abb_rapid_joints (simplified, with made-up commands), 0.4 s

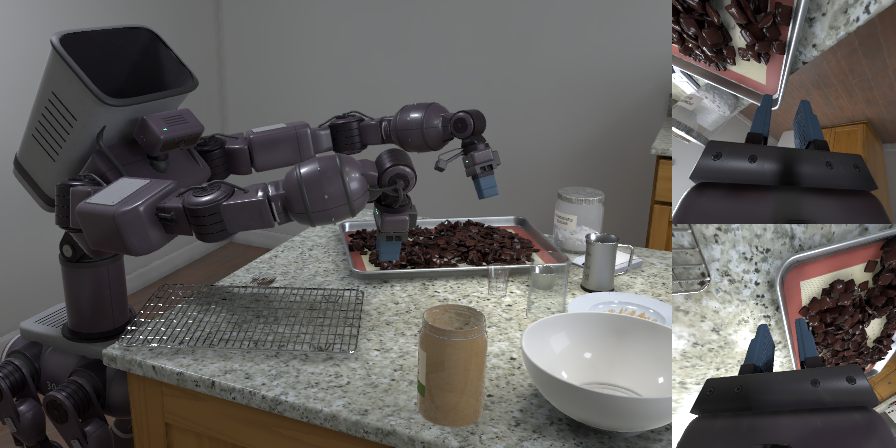R joints 135 39 -63 40 98 -105 2, 907 -85 77, -17 22 -96, -51 81 28, 29. L joints 132 68 -74 49 97 -76 45, 972 379 79, 38 -15 -91, -50 80 -34, 29. Torso joints 49. Camera 1460 -1389 592, -43 85 -31, 89 45 -1
T_ROB_R: MoveAbsJ [135.0,39.0,-63.2,39.5,98.1,-105.3,1.6], v10, fine, tool0;
T_ROB_R: g_MoveTo 29.0;
T_ROB_L: MoveAbsJ [131.8,67.8,-73.9,48.6,96.7,-76.5,45.1], v10, fine, tool0;
T_ROB_L: g_MoveTo 28.9;
Set_torso [48.8];

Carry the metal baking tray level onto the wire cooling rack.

T_ROB_R: MoveAbsJ [131.1,39.9,-62.9,44.8,97.0,-101.9,4.5], v100, fine, tool0;
T_ROB_L: MoveAbsJ [129.9,65.9,-76.1,47.5,97.9,-72.5,45.0], v100, fine, tool0;
